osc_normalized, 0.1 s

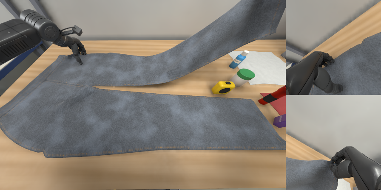R 631 -361 302, 24 -2 -97, 97 -9 24, 0, tips 19 48 121, 21 61 126, 5 54 124, -13 51 122, -27 53 109. L 718 349 17, 2 1 -100, -99 -14 -2, 74, tips 14 -3 125, 21 -91 126, 4 -92 126, -12 -92 122, -27 -92 108. Base. Head 0 38. Camera 231 0 348, 56 0 -83, 0 -100 0

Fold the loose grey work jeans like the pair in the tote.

[0.000, 0.000, 0.000, 0.000, 0.000, 0.000, 1.00, 0.000, 0.000, 0.000, 0.000, 0.000, 0.000, 0.000, 0.000, 0.000, 0.000, 0.000, 0.000, 0.000, 0.000, 0.000, -0.001, -0.001, -0.002, 0.000, 0.000, 0.000, -0.54, 0.000, 0.000, 0.000, 0.000, 0.000, 0.000, 0.000, 0.000, 0.000, 0.000, 0.000, 0.000, 0.000, 0.000, 0.000, 0.000, 0.000, 0.000, 0.000, 0.000]
